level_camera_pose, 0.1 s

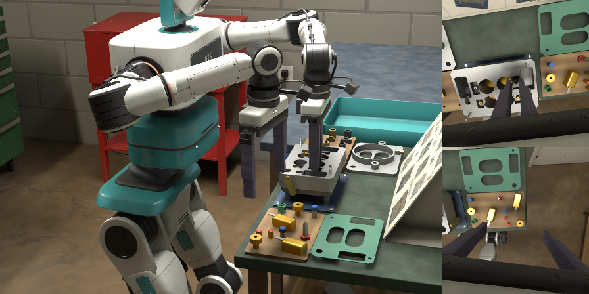R 69 625 1341, 0 100 0, -50 0 -87, 128. L 202 689 1566, 0 100 0, -32 0 -95, 16. Base. Camera 794, -1 38 92, 100 4 0
R517656585500600500450500413128 L550672641500600500468500405016 B500500500

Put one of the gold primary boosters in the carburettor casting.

L552669648500600500473500404032
